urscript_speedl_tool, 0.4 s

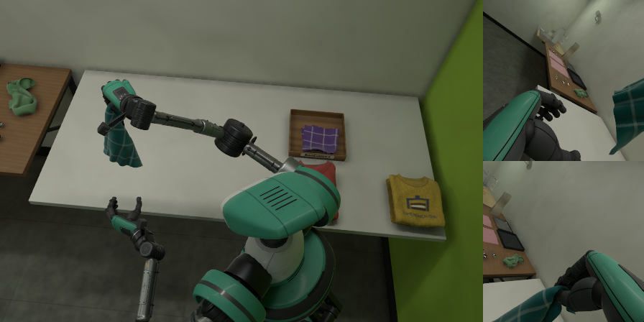R -362 934 849, -33 86 40, -53 -52 67, 0, tips 14 39 125, 22 51 126, 1 53 127, -13 47 122, -28 48 109. L -355 1237 690, -5 21 98, 100 -2 5, 64, tips 15 -7 124, 21 -86 125, 4 -86 125, -13 -87 121, -27 -88 109. Base. Camera 2262, 2 82 57, 100 -2 0

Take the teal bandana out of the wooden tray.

speedl(in_tool([0.041, 0.002, -0.018, 0.01, -0.10, 0.15]), a=5) # right
rq_move(255) # right
set_thumb([0.000, 0.000, 0.000]) # right
set_index([0.000, 0.000, 0.000]) # right
set_middle([0.000, 0.000, 0.000]) # right
set_ring([0.000, 0.000, 0.000]) # right
set_little([0.000, 0.000, 0.000]) # right
speedl(in_tool([-0.003, 0.057, 0.055, 0.34, 0.49, -0.24]), a=5) # left
rq_move(84) # left
set_thumb([0.000, 0.000, 0.000]) # left
set_index([0.000, 0.000, 0.000]) # left
set_middle([0.000, 0.000, 0.000]) # left
set_ring([0.000, 0.000, 0.000]) # left
set_little([0.000, 0.000, 0.000]) # left
set_base([0.000, 0.000, 0.000])
